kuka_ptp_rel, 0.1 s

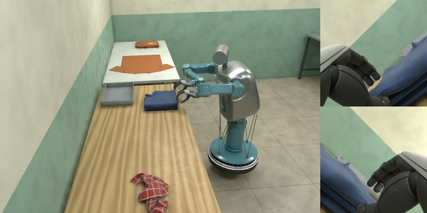R joints 101 32 -102 142 -8 -112 97, 542 -96 68, 72 -1 -70, 70 -2 72, 34, tips 15 22 125, 21 71 125, 4 71 125. L joints 125 26 -124 142 5 -108 122, 546 97 66, 71 -2 -70, -70 2 -71, 33, tips 15 -23 125, 21 -71 126, 4 -71 125. Torso joints 108. Base. Camera 842 2009 1018, -6 -88 -46, -100 8 -2

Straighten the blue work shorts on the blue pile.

R: PTP_REL {A1 0.17, A2 -0.12, A3 2.20, A4 0.47, A5 3.09, A6 -0.50, A7 -0.55}
R: GRIP(33.9)
L: PTP_REL {A1 0.71, A2 0.65, A3 1.58, A4 0.47, A5 2.51, A6 0.92, A7 -0.78}
L: GRIP(33.1)
